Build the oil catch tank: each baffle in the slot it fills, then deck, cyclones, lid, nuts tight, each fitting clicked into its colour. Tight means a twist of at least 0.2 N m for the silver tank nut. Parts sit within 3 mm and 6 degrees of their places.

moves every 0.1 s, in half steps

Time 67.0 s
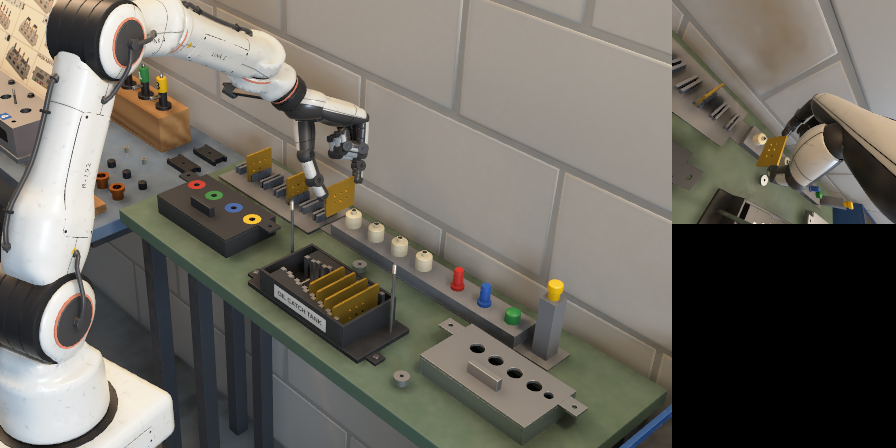C533 R504731642523594476574499568042t522523677i522609678m509564589r486561580l469559572e425626548

R507492395
R492492395
R479490397
R468492400
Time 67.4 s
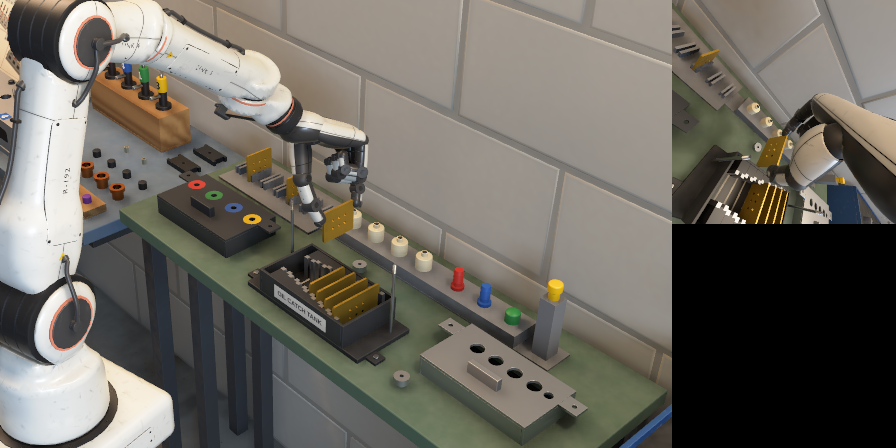C533 R503730617524594477574498568042t522523677i522609678m509564589r486561580l469559572e419618532

R462492405
R464494418
R472498435
R482510457
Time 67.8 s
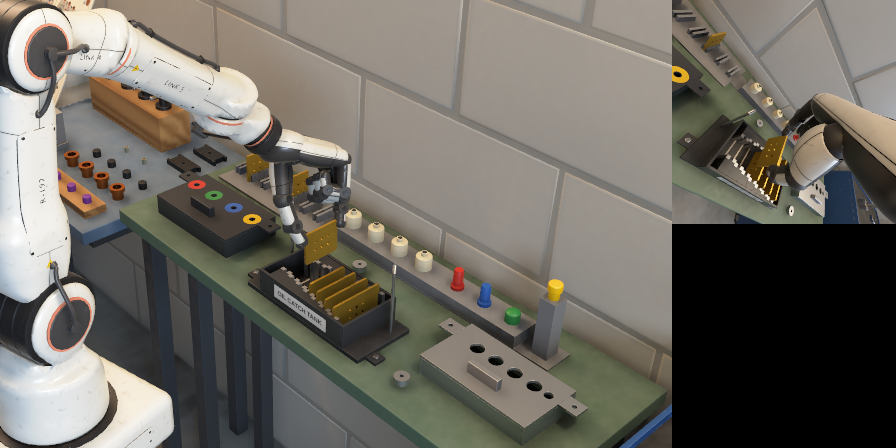C533 R496729600524594477574498568042t522523677i522608678m509564589r486561580l469559572e410615517

R489522476
R495528490
R499524498498500501500
R500514500
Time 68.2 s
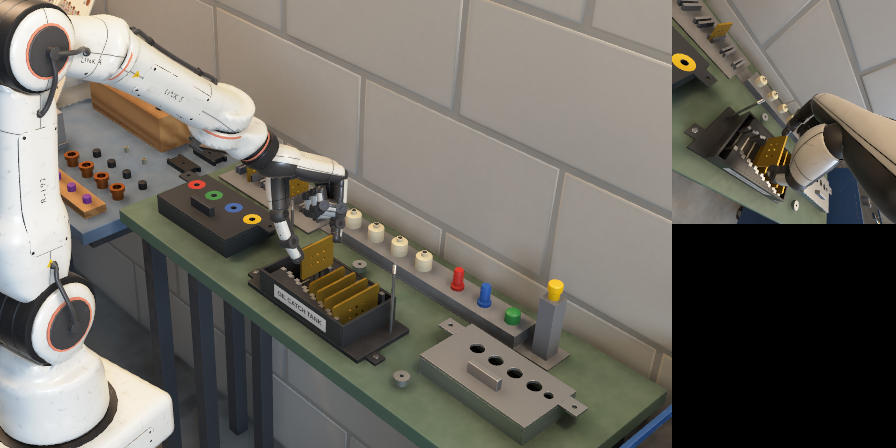C533 R495735598523594475574500568042t522523677i522608678m509564589r486561580l469559572e410615517

R500506500
hold
hold
hold
R499502498
